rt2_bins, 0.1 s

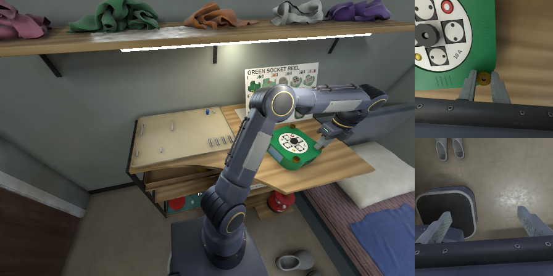R 329 -349 842, 0 0 -100, 0 -100 0, 110. L 534 350 858, 0 0 -100, 100 8 0, 23. Base. Head 78 47. Camera -12 78 1309, 14 67 -73, 98 -20 0

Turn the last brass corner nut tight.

0 128 128 128 128 128 128 0 128 128 128 129 128 89 255 128 128 128 128 128
